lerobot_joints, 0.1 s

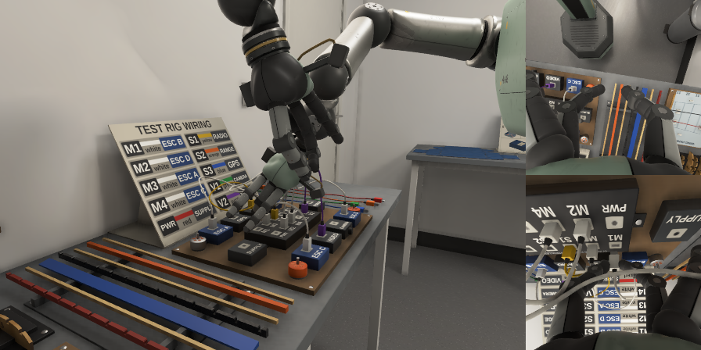R joints 102 -12 -121 82 -67 -14 103, 596 73 81, 51 -10 -86, 15 99 -3, 11, tips 0 -13 145, 23 103 129, 0 15 146, -23 102 130. L joints 133 39 -140 103 -78 45 42, 444 305 234, -36 -4 -93, 9 99 -7, 23, tips 0 21 145, 23 -103 129, 0 -20 146, -23 -102 129. Torso joints 722. Base. Camera 346 752 317, 33 -92 -21, -94 -34 0
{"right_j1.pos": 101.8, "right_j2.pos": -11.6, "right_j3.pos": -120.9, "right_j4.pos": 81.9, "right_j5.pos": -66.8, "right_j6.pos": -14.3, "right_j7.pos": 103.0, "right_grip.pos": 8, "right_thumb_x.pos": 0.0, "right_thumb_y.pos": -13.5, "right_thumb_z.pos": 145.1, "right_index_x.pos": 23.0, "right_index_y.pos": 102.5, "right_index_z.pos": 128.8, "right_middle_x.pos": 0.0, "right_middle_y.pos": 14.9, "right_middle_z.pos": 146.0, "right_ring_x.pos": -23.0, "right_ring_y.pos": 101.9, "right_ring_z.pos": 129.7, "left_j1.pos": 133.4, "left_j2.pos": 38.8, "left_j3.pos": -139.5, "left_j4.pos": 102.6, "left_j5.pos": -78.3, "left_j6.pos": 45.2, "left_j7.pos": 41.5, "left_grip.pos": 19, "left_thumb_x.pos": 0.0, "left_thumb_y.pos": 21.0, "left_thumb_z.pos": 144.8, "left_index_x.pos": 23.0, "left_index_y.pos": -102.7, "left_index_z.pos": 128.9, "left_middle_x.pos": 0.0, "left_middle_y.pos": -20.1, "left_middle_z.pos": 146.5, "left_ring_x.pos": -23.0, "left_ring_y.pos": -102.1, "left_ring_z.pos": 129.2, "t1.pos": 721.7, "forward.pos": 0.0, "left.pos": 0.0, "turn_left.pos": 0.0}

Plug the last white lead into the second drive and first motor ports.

{"right_j1.pos": 101.1, "right_j2.pos": -12.6, "right_j3.pos": -121.4, "right_j4.pos": 81.1, "right_j5.pos": -66.9, "right_j6.pos": -15.1, "right_j7.pos": 103.3, "right_grip.pos": 0, "right_thumb_x.pos": 0.0, "right_thumb_y.pos": -3.4, "right_thumb_z.pos": 141.4, "right_index_x.pos": 23.0, "right_index_y.pos": 102.3, "right_index_z.pos": 129.6, "right_middle_x.pos": 3.0, "right_middle_y.pos": -2.0, "right_middle_z.pos": 139.0, "right_ring_x.pos": -25.0, "right_ring_y.pos": 101.8, "right_ring_z.pos": 129.9, "left_j1.pos": 133.4, "left_j2.pos": 38.8, "left_j3.pos": -139.5, "left_j4.pos": 102.5, "left_j5.pos": -78.3, "left_j6.pos": 45.2, "left_j7.pos": 41.5, "left_grip.pos": 19, "left_thumb_x.pos": 0.0, "left_thumb_y.pos": 21.1, "left_thumb_z.pos": 145.0, "left_index_x.pos": 23.0, "left_index_y.pos": -102.8, "left_index_z.pos": 129.2, "left_middle_x.pos": 0.0, "left_middle_y.pos": -20.4, "left_middle_z.pos": 146.5, "left_ring_x.pos": -23.0, "left_ring_y.pos": -102.2, "left_ring_z.pos": 129.1, "t1.pos": 721.6, "forward.pos": 0.0, "left.pos": 0.1, "turn_left.pos": 0.0}
